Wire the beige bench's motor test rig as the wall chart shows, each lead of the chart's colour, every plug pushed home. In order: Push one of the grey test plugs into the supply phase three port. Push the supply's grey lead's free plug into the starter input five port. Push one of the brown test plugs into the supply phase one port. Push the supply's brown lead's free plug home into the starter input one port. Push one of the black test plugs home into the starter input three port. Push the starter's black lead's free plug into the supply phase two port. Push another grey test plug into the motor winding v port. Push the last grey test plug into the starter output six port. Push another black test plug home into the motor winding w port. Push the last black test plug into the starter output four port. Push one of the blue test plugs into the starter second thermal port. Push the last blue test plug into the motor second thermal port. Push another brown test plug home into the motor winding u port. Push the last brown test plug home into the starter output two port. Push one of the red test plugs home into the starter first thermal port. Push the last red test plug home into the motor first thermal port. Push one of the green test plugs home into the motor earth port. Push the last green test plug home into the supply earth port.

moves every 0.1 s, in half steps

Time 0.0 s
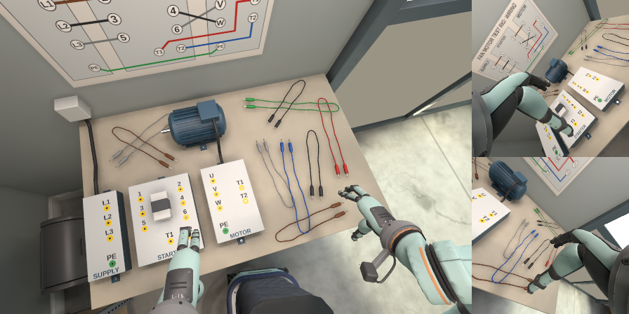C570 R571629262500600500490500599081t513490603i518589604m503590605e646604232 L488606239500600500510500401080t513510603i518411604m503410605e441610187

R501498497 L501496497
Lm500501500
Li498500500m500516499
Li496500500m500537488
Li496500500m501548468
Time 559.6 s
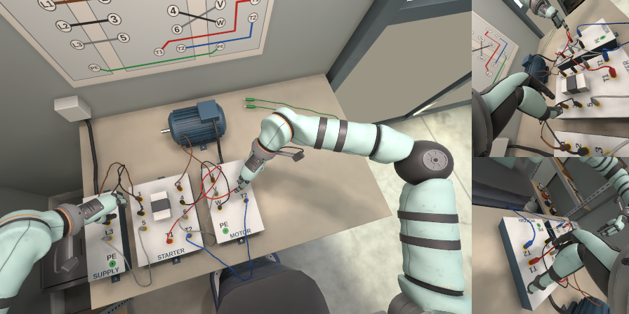C570 R518662290500600499432500427061t513490603i513589604m505536562e598602283 L434652265500600500433500425010t513477604i513445606m506463562e407602177

hold
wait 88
R502480499t500506501i500494501
R502462499t500511501i500488501
R503452497t500515501i500484501
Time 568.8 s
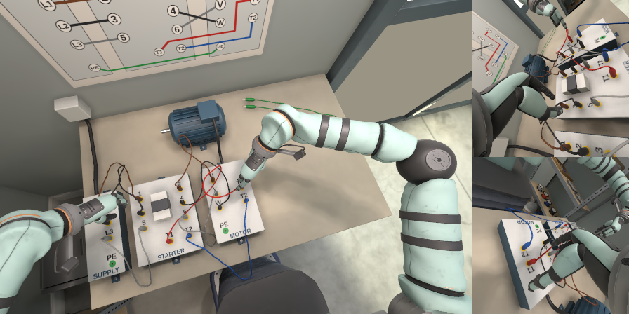C570 R517658290500600499432500427053t513495604i513583605m505536562e598600283 L434652265500600500433500425010t513477604i513445606m506463562e407602177

R503442497t500513500i500486500
R504430498t500512500i500487500
R504424498t500513500i500487500
R501450497t500514500i500488500
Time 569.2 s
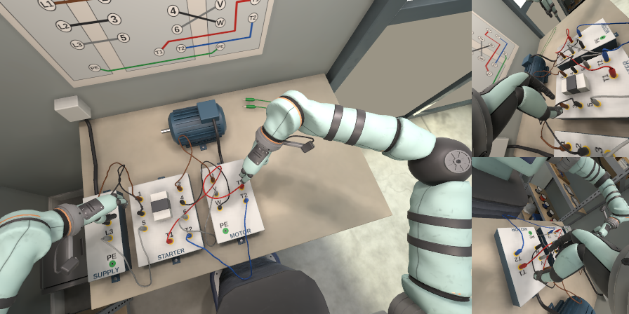C570 R518644290500600500432500427029t513510604i513566605m505536562e598593281 L434652265500600500433500425010t513477604i513445606m506463562e407602177

Rt500511500i500489500
Rt500509500i500496500
Rt500502500i500496500
R504498498t500503500
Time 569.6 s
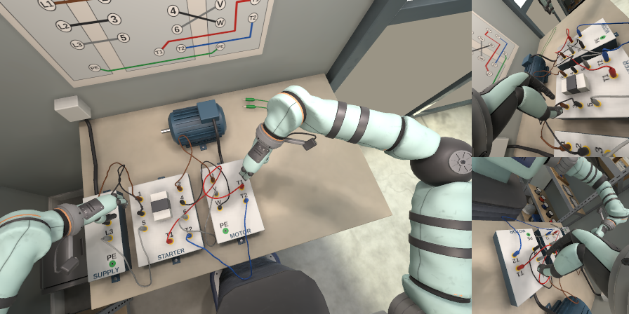C570 R517642290500600499432500427013t513521605i513557605m505536562e598592281 L434652265500600500433500425010t513477604i513445606m506463562e407602177

Rt500504499i500494499
Rt501516495i502484495m500500498
Rt500503499i500497499m500500501
Rt501510497i501491497m500500499
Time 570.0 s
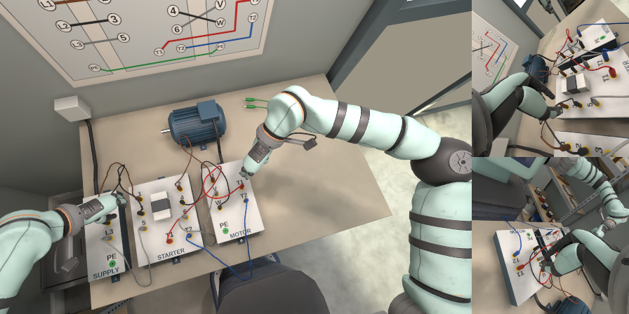C570 R518642289500600500432500427000t513531602i514546603m505536561e598592281 L434652265500600500433500425010t513477604i513445606m506463562e407602177

R499496498499500503500t499493503i498509503m500500501
R493492499497502508500e494500500
R483486501493506516500m500500501e499496498
R473480502490508523500e498504501
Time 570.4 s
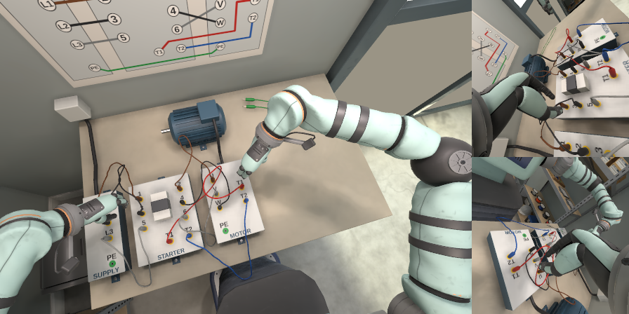C570 R515641290494600497430493429008t512525605i513553605m505537562e598592280 L434652265500600500433500425010t513477604i513445606m506463562e407602177

R464472506486512529500t500499500e494510502
R454466514483518537500i500501500e499516507
R449452528481524544500e500518506
R448444541480532547500e502520506
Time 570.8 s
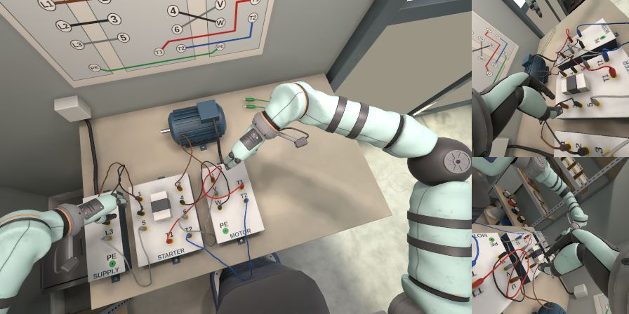C570 R504633293467593487427466440009t512524605i513555605m505537562e598594281 L434652265500600500433500425010t513477604i513445606m506463562e407602177

R451438559479540550500e499520507
R457432580478548552500e498516505
R468434602476558551500e500522506
R485440623473566546500e503528507
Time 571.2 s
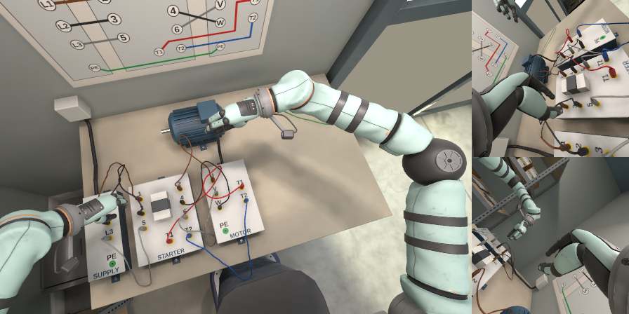C570 R492618311431572491431432476009t512524605i513555605m505537562e598597282 L434652265500600500433500425010t513477604i513445606m506463562e407602177

R507452640470572538500e501526508
R529468650465574531500e502526506
R549490651462576524500e500526506
R565514644457574517500e499526507
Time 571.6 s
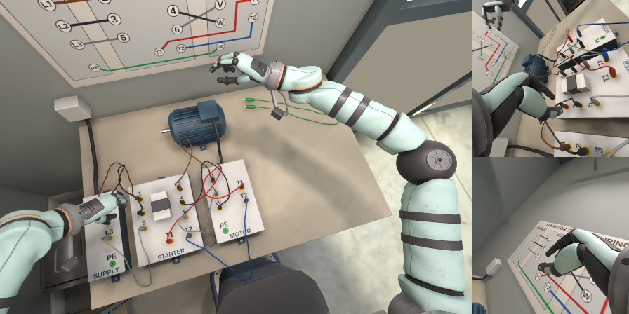C570 R496611344418555517450418529009t512524605i513555605m505537562e598601283 L434652265500600500433500425010t513477604i513445606m506463562e407602177

R576536629453570511500e500530506
R583556609448562504500e502528504
R585570586444554501500e498526505
R578576563444544501500e495526504
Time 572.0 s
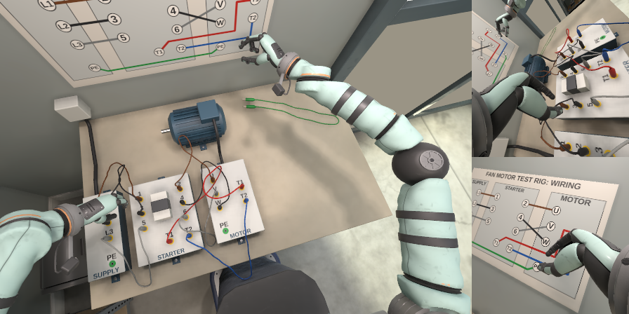C570 R513624369427562530478438576009t512524605i513555605m505537562e599606284 L434652265500600500433500425010t513477604i513445606m506463562e407602177

R570576538445534499500e497522503
R559572517448524500500e497518503
R547562504451518501500e493516503
R534552495456512503500e494518500
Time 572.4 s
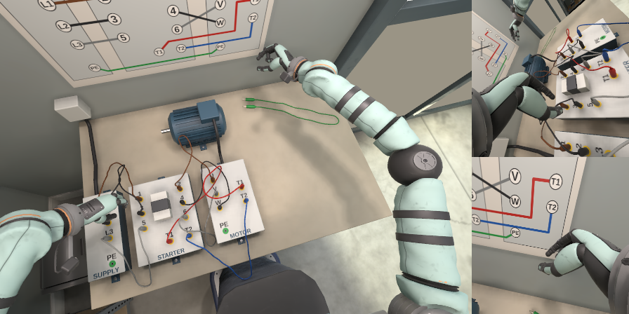C570 R526640375432571516496474596009t512524605i513555605m505537562e600610284 L434652265500600500433500425010t513477604i513445606m506463562e407601177

R525542488465508504500e496514502
R520530485471504503500e496510502
R514520486477502503500e494510502
R508510488486500503500e494510502
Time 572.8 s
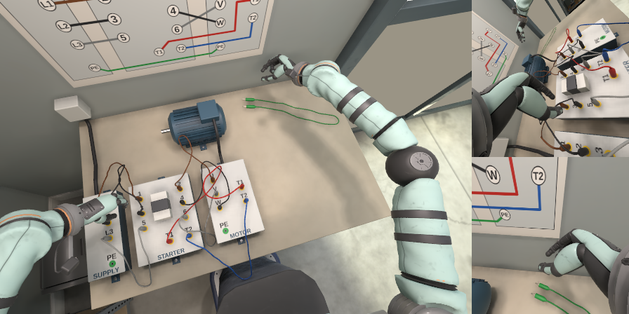C570 R530649372430571502500497600009t512524605i513555605m505537562e600612285 L434652265500600500433500425010t513477604i513445606m506463562e407602177

R505504491492500501500e494508500
Re492506501
R503498497500500500500
hold
hold
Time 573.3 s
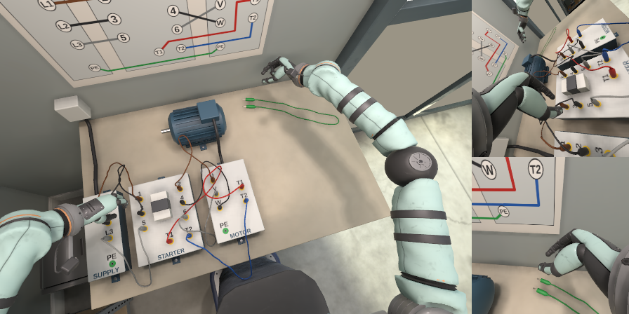C570 R531650371430571499500500600009t512524605i513555605m505537562e600612285 L434652265500600500433500425010t513477604i513445606m506463562e407602177

R500526496
R500558496
R503580497
R503588497
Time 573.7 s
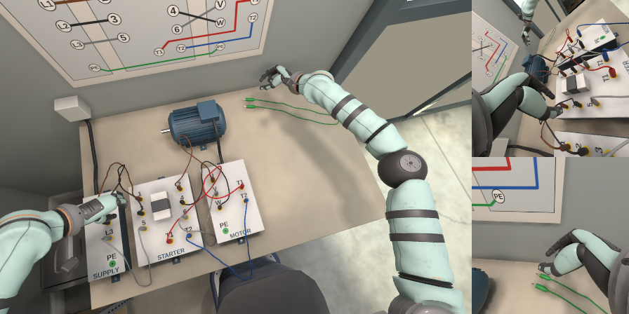C570 R530661371430571499499500600009t512524605i513555605m505537562e599619285 L434652265500600500433500425010t513477604i513445606m506463562e407602177

R503586497
R500578496
R500564496503500501500
R500552496
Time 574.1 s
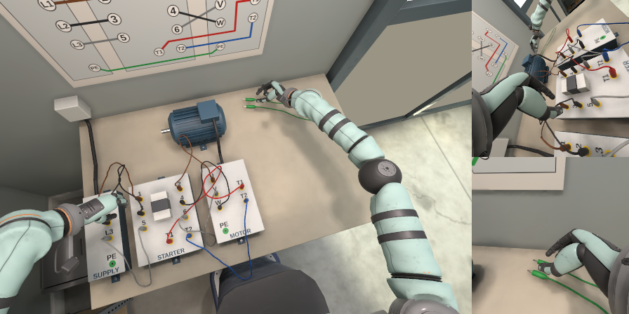C570 R530679371429571500499500600009t512524605i513555605m505537562e595632284 L434652265500600500433500425010t513477604i513445606m506463562e407602177

R502544495500500500500
R502534495
R502518495
R503502497
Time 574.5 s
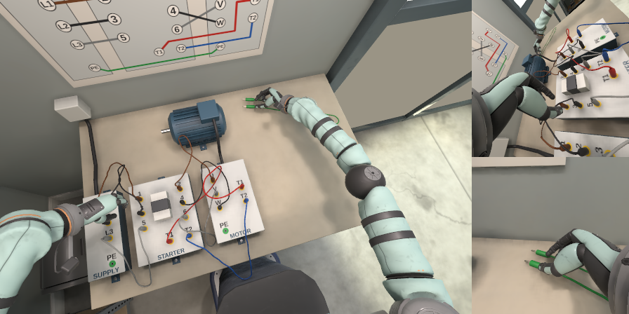C570 R530687371429571499499500600009t512524605i513555605m505537562e591639282 L434652265500600500433500425010t513477604i513445606m506463562e407602177

hold
hold
hold
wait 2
R501494493
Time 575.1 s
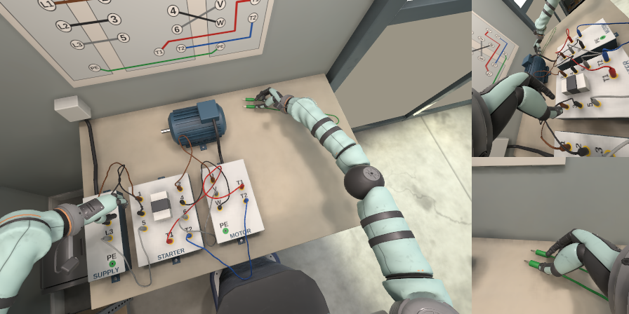C570 R530687371429571500499500600009t512524605i513555605m505537562e590639282 L434652265500600500433500425010t513477604i513445606m506463562e407602177

R503494490
hold
hold
hold
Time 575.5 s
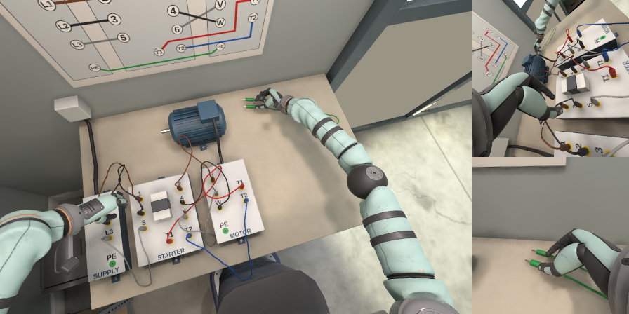C570 R530687371429571500499500600009t512524605i513555605m505537562e592638282 L434652265500600500433500425010t513477604i513445606m506463562e407602177

R497506497
R493516499
R490518497
R493516492
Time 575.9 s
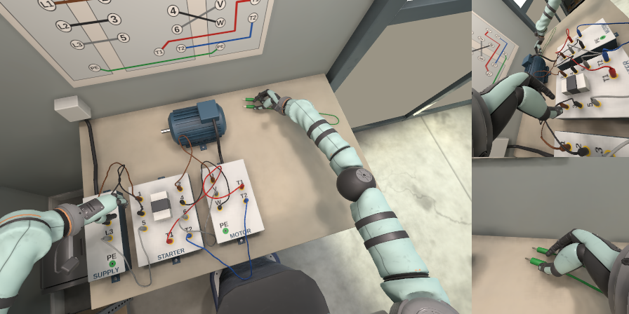C570 R529691371429571499499500600009t512524605i513555605m505537562e584641281 L434652265500600500433500425010t513477604i513445606m506463562e407602177

R496508491500500500500e459504491
hold
hold
hold
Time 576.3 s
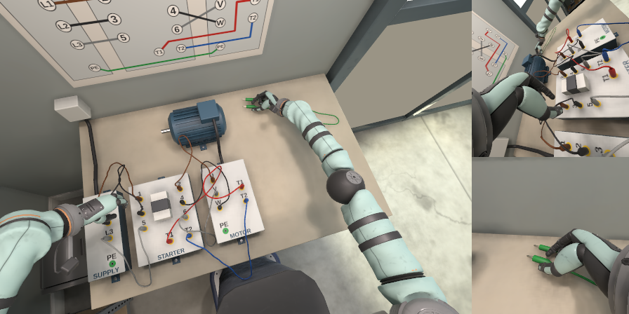C570 R528692371429571499499500600009t512524605i513555605m505537562e579642280 L434652265500600500433500425010t513477604i513445606m506463562e407601177

R504496494
hold
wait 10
R505478496
R508464494501500502500
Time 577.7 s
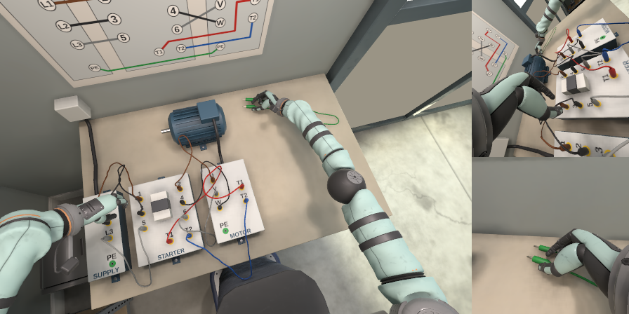C570 R528691371429571499499500600009t512524605i513555605m505537562e581641280 L434652265500600500433500425010t513477604i513445606m506463562e407601177

R522460491
R536464492
R534468495
R530474494
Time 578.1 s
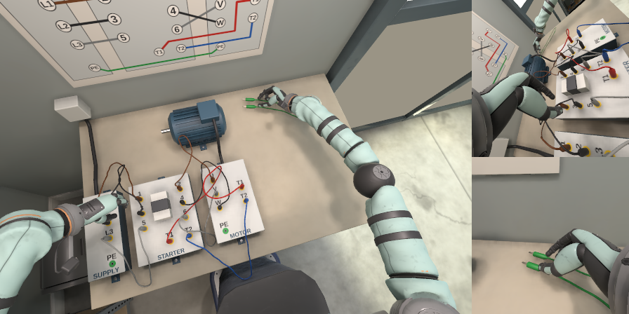C570 R534684371429570500499500600009t512524605i513555605m505537562e596636283 L434652265500600500433500425010t513477604i513445606m506463562e407601177

R517482495
R507492495
hold
hold
hold
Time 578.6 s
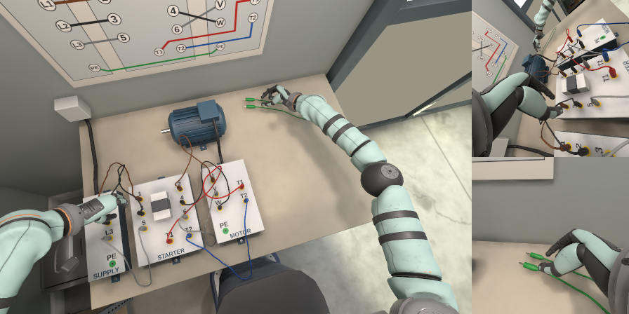C570 R536682371429570500499500600009t512524605i513555605m505537562e599635283 L434652265500600500433500425010t513477604i513445606m506463562e407602177

R500492496e495494504 L502500499
Re503492507 L502510499e496528506
Re513498510 L502520499e492548507
Re519502514 L502526499e494552507
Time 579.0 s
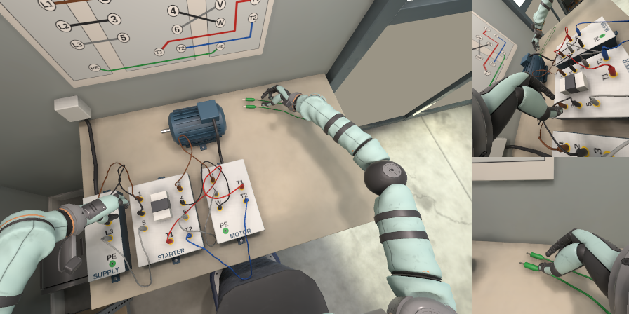C570 R536682371429570500499500600009t512524605i513555605m505537562e601634284 L434655265500600500433500425010t513477604i513445606m506463562e406607177

Re519502514 L502524499e493550505
R504494498e513502512 L501520497e495544504
R503494497e507504508 L502512495e495536504
Re502506504 Le495528504
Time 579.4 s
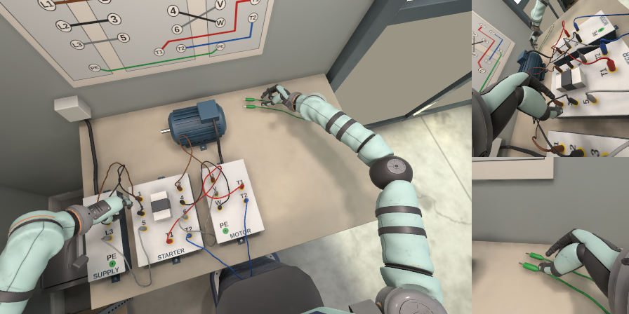C570 R536682371429570500499500600009t512524605i513555605m505537562e605633287 L434660265500600500433500425010t513477604i513445606m506463562e405615177

hold
L501496497
hold
hold
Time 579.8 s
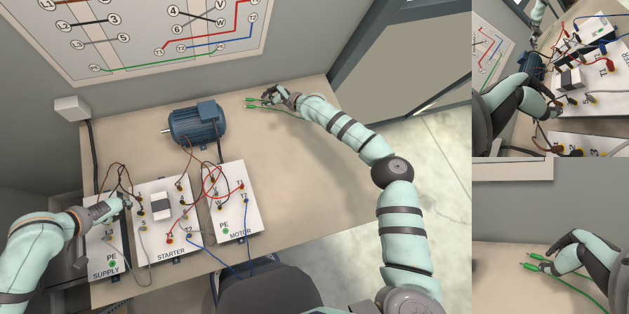C570 R536682371429570500499500600009t512524605i513555605m505537562e606633287 L434660265500600500433500425010t513477604i513445606m506463562e405617177

R488504498 L509482505
R475510497 L514464514
R477518496 L521454524
R483524496499500503500 L528448532
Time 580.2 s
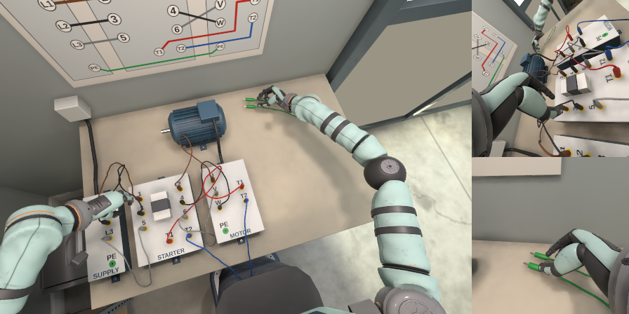C570 R532685371429570499499500600009t512524605i513555605m505537562e602635287 L437654268500600500433500425010t513477604i513445606m506463562e405618181

R492516497 L541448548
L554452564
L563458574
L565464575
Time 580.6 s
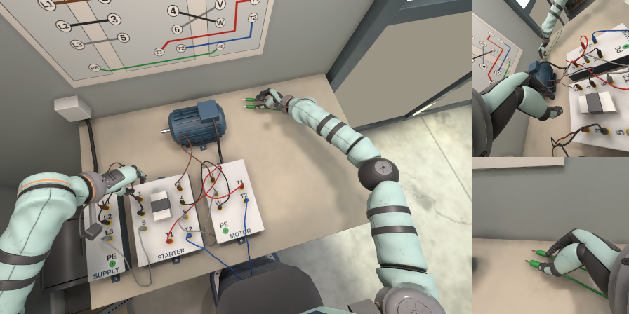C570 R530687371428570499499500600009t512524605i513555605m505537562e600638287 L447644282500600499433500426010t513477604i513445606m506463562e407621200

L558472567
L549478556
L530486531
hold
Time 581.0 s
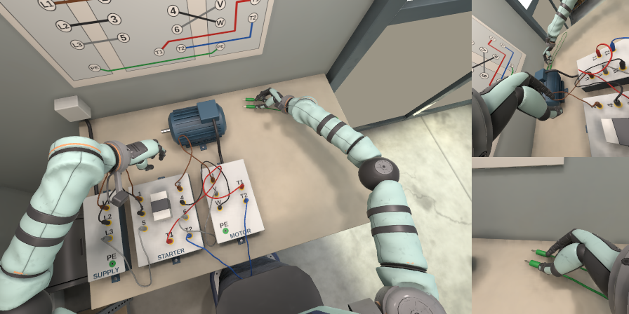C570 R530687371428570499499500600009t512524605i513555605m505537562e600638287 L457639294500600499433499426010t513477604i513445606m506463562e413621216

hold
hold
hold
hold
hold
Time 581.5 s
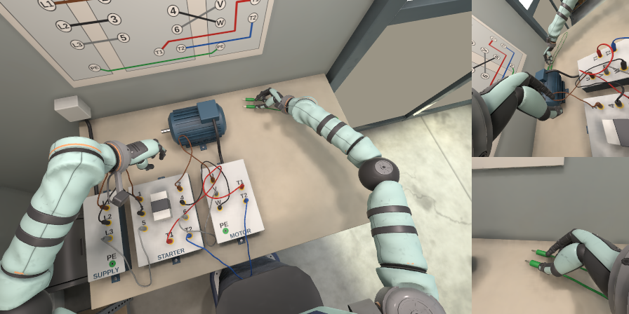C570 R530687371428570499499500600009t512524605i513555605m505537562e600638287 L457639294500600500433500425010t513477604i513445606m506463562e413621215

hold
R500496496
L498498496
hold
R500496496
hold
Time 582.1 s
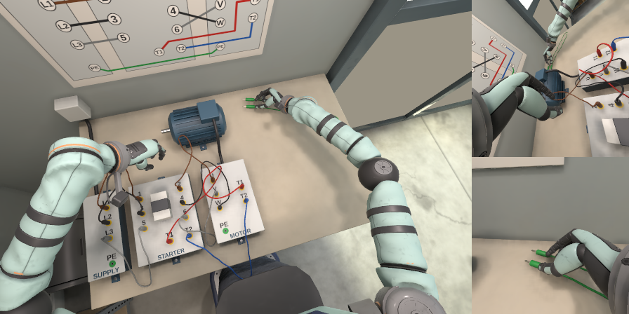C570 R530687371428570499499500600009t512524605i513555605m505537562e600638287 L457640294500600500433500425010t513477604i513445606m506463562e413621215

hold
R496506495501500497500
R491516495
R491518495501498497500
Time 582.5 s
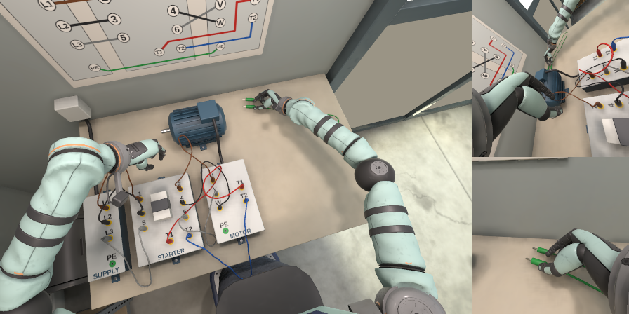C570 R529690371429571499499500600009t512524605i513555605m505537562e598639287 L457640294500600500433500425010t513477604i513445606m506463562e413621215

R493516494
R493512494
R496508495
R498504494
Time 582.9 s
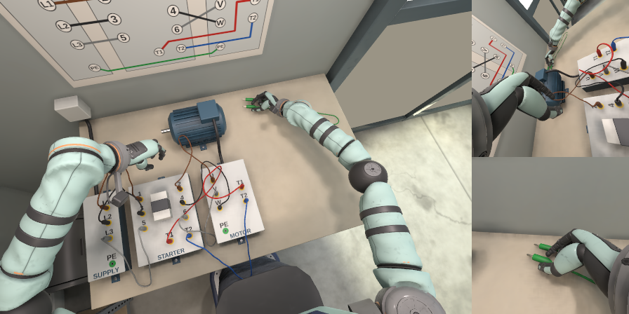C570 R528693371429571499498500600009t513524605i513555605m505537562e596642287 L457639294500600500433500425010t513477604i513445606m506463562e413621215

hold
Rt499499500
Rt499503500i500497500
Rt499505500i500495500
Ri500494500
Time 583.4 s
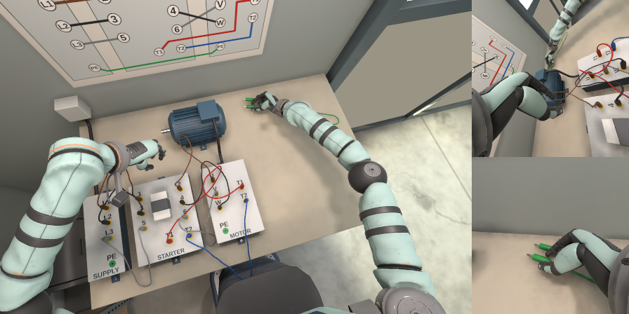C570 R528693371429571499498500600006t514527605i513553606m505536562e596643287 L457640294500600500433500425010t513477604i513445606m506463562e413621215

Rt499506500i500493500
R500500496t499506500i501493500
Rt499502499i500495499 L502496499
Rt500512496i502487495m500500499
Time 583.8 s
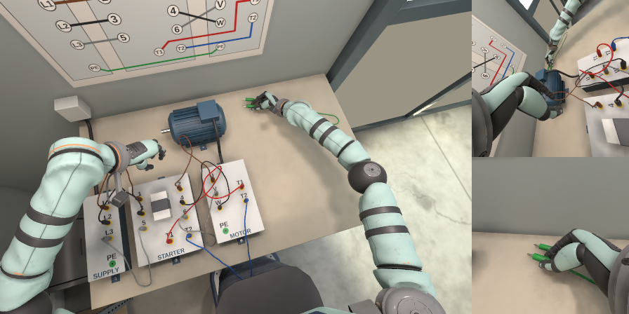C570 R528693371429571499498499600002t514529605i513550607m505536562e595643287 L457639294500600500433500425010t513477604i513445606m506463562e413621215

Rt501522490i504477489m500500497
Rt503530485i506471484
Rm500500497
Ri505471484m500500497
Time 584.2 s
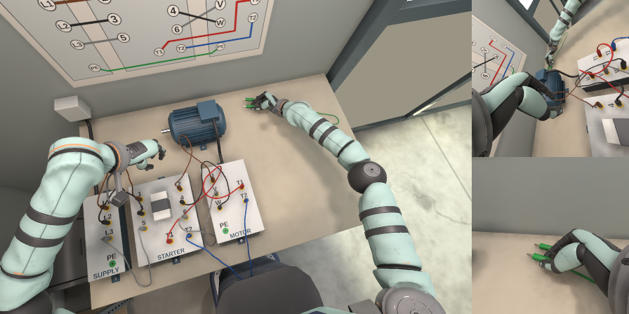C570 R528693371430571499498500600000t514530605i514549606m505537559e595643287 L457639294500600500433500425010t513477604i513445606m506463562e413621215

hold
Rm500500497
hold
hold
Ri505471484m500500498
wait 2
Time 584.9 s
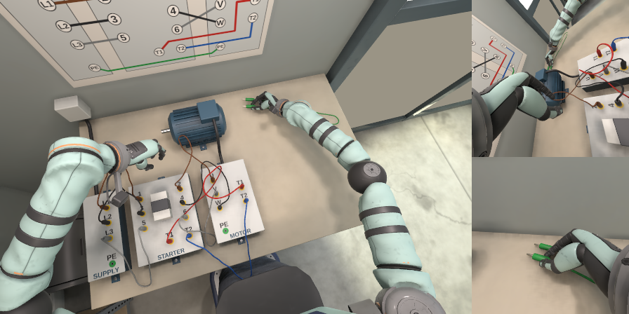C570 R528693371430571499498500600000t514530605i514549606m505537555e595643287 L457639294500600500433500425010t513477604i513445606m506463562e413621215

R500486496m500501498
R500472496
R502456495t502526488i505474487
R501446491501496497500t501519493i503481492m500500499
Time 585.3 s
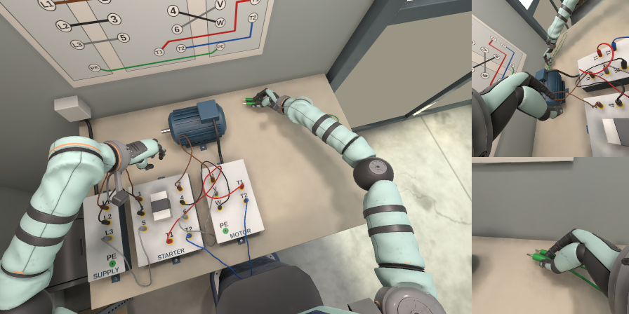C570 R528687371430571499498500600000t514530605i513549606m505538553e597639287 L457640294500600500433500425010t513477604i513445606m506463562e413621215

R500436489501486491500t500514495i502485494
R497424486500474485500t501514495
R494412481502466480500e484460504
R492404475505462476500e477452503
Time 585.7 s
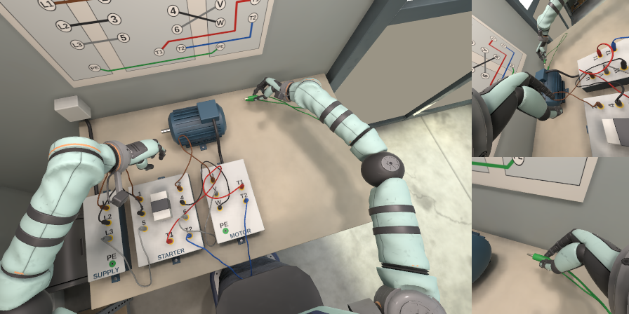C570 R527671368441580487477500597001t513530605i513549606m505538553e598630288 L457640294500600500433500425010t513477604i513445606m506463562e413621215

R492402471507458475500t501518493i503482493e468454500
R492404464508456477500t502521492i504479491
R488414451510456477500t502523490i504477489
R485426437514456475500t503526488i505474487
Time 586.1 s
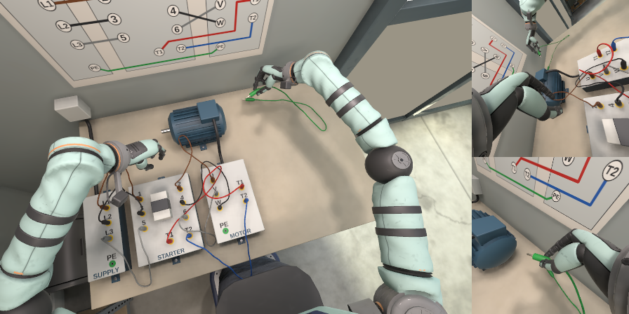C570 R525651359463590477446499584001t513530605i514549606m505538553e594619288 L457639294500600500433500425010t513477604i513445606m506463562e413621215

R482440425516454476500t503528486i505472485
R482452419518454480500t503529485i505471484
R480462413518454482500e519468492
R481472411520454481500e517472493
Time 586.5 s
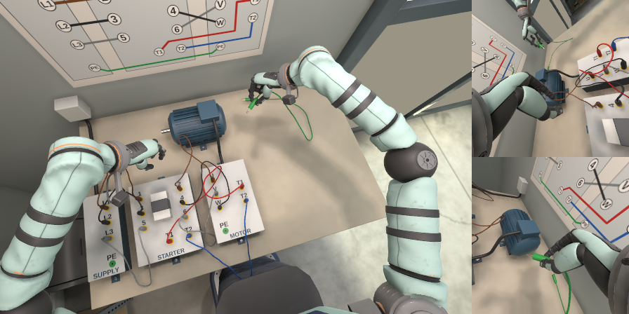C570 R521642341486597483420499561000t513531604i513549606m505538553e599610286 L457639294500600500433500425010t513477604i513445606m506463562e413621215

R480480409523454482500e517478493
R480484409523454486500e519484492
R482488408524454490500e517490495
R482492408525452492500e512494497
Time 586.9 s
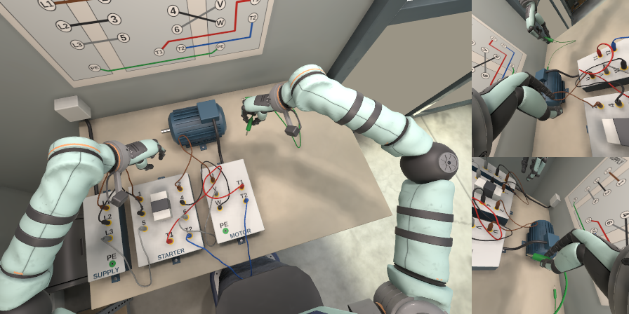C570 R517639322499600500404499529000t513531604i513549606m505538553e604606284 L457639294500600500433500425010t513477604i513445606m506463562e413621215

R482496408526452494500e511492495
R481500406526454496500e510500498
R483500405527454498500e510500498
R485504405526452500500
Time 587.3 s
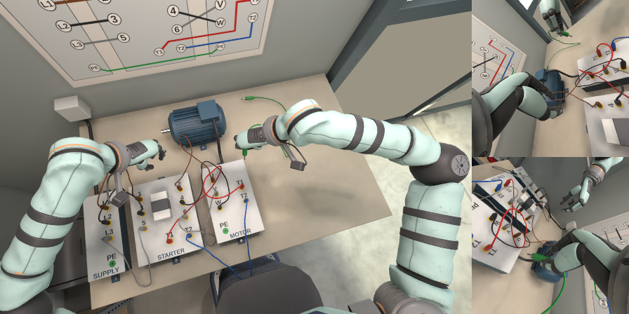C570 R513639303499598522400500493000t513531604i513549606m505538553e608604283 L457640294500600500433500425010t513477604i513445606m506463562e413621215

R484502407526452505500
R486504407526454506500
R486506402525454509500
R484508403524454512500
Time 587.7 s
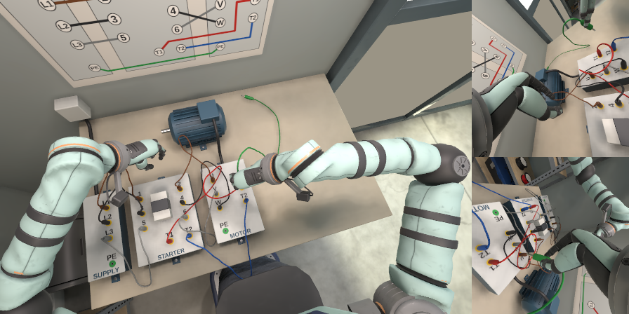C570 R509640283483590539409500459000t513531604i513549606m505538553e609605283 L457639294500600500433500425010t513477604i513445606m506463562e413621215

R485514405522454512500
R487520404521456515500
R487528406518456517500
R489540414518456517500t504528486
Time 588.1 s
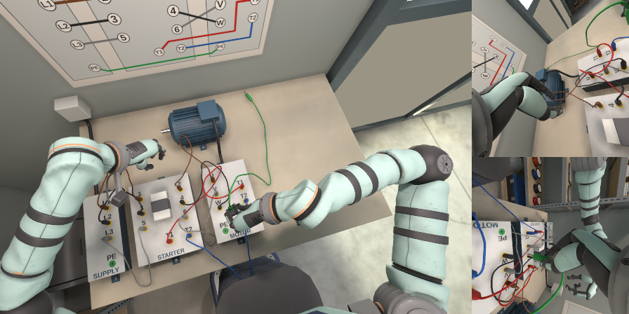C570 R505645263459580544428500431000t513531604i513549606m505538553e607611285 L457639294500600500433500425010t513477604i513445606m506463562e413621215

R491558430516458519500
R494572448514462518500t504526488i505473486
R499574466511470515500t503523490i505476489
R501566480507478512500t502515494i503483493
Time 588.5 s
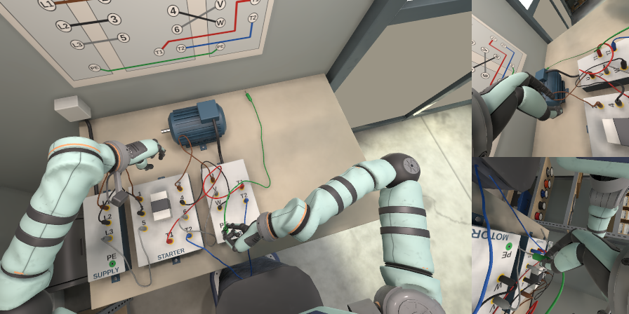C570 R503661253439569538448500415000t514530605i513549606m505538553e606629287 L457640294500600500433500425010t513477604i513445606m506463562e413621216

R503556490503486507500t501514495i502485494
R503544497
R503524497
hold
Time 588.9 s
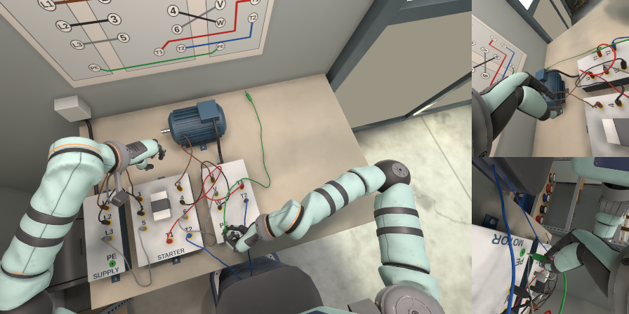C570 R503669253436568536451500413001t514530605i513549606m505538553e608639286 L457639294500600500433500425010t513477604i513445606m506463562e413621215

R501498497
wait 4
R502498499
R503498501
hold
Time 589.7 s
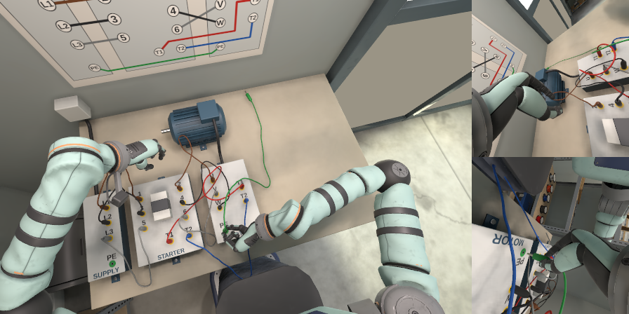C570 R503669253436568536451500413001t514530605i513549606m505538553e608639286 L457639294500600500433500425010t513477604i513445606m506463562e413621215

hold
hold
R504500498501500497500
R506502498
R508502499503500497500
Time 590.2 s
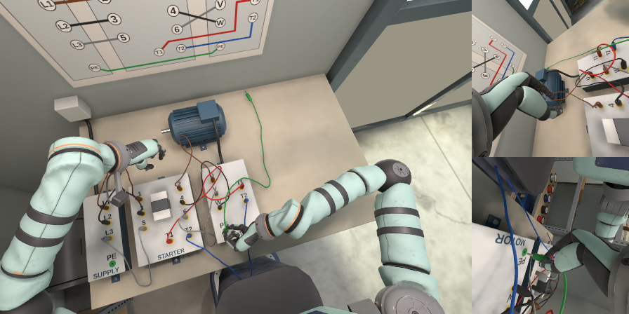C570 R503669253437568536451501413001t514530605i513549606m505538553e608638286 L457639294500600500433500425010t513477604i513445606m506463562e413621215

R510504498502500495500
R503504497
R497502497502500499500
R495502498
